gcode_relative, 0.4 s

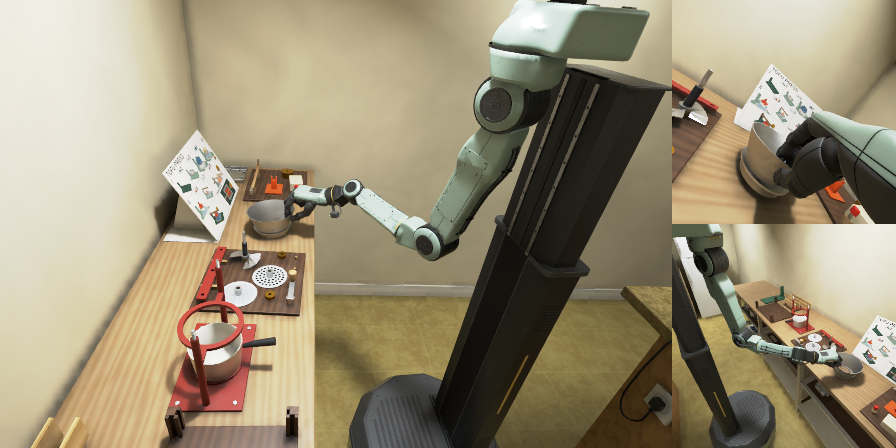R 509 -450 85, 45 -22 -86, 78 -37 50, 0, tips 19 47 148, 30 65 149, 8 65 150, -14 48 75. Base. Camera 560 740 809, -15 -83 -53, -99 14 7

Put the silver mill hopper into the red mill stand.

G91 G1 X-6.2 Y9.5 Z44.5 A-7.7 B-13.3 C0.1 S0.1
M100 (middle) -0.3 -0.6 -1.3
M100 (ring) 0.0 1.0 -2.3
